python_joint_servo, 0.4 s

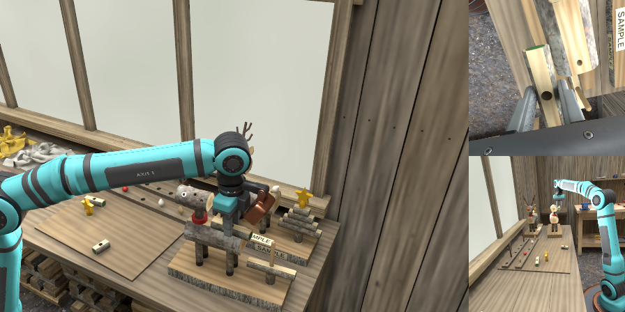R joints 52 11 72 1 96 33, 497 -547 251, 2 0 -100, 100 10 2, 29. Base. Camera -168 -979 930, 73 47 -50, 55 -84 1
arm.servo_j([0.904, 0.186, 1.261, 0.021, 1.678, 0.573])
arm.gripper.move(0.029)
base.move(0.000, 0.000, 0.000)

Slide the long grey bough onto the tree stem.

arm.servo_j([0.895, 0.395, 1.013, 0.003, 1.730, 0.494])
arm.gripper.move(0.025)
